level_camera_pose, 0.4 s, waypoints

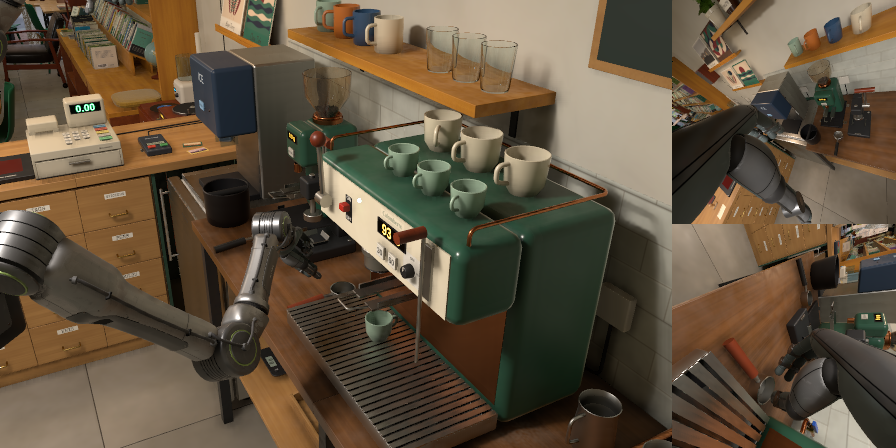R -68 858 1421, 66 74 15, -42 20 89, 25, tips 18 36 148, 29 78 150, 7 79 150, -12 48 78, -25 47 69. L -520 203 1527, 0 100 0, -32 0 -95, 114, tips 18 13 147, 25 -124 148, 5 -124 149, -15 -125 145, -33 -123 122. Camera 978, 0 45 89, 100 1 0
R483714605566574515458520589025t500500500i500500500m500500500r500500500l500500500 L370551632500600500468500405114t500500500i500500500m500500500r500500500l500500500

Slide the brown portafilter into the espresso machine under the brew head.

R482726610565575513456523587038t500492500i500505499m500505499r500500501l500499501
